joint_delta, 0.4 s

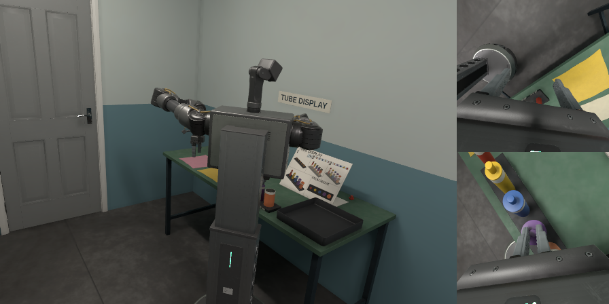R joints 89 -3 -123 130 -70 -48 12, 375 -30 928, 40 23 -89, 50 -86 1, 14. L joints 110 59 -119 120 -75 4 59, 429 400 1032, 0 0 -100, 100 1 0, 88. Torso joints 827. Base. Camera -1347 -240 1636, 93 23 -30, 26 -96 7

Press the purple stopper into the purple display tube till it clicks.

R512499504517495509517528 L502500501502499501502500
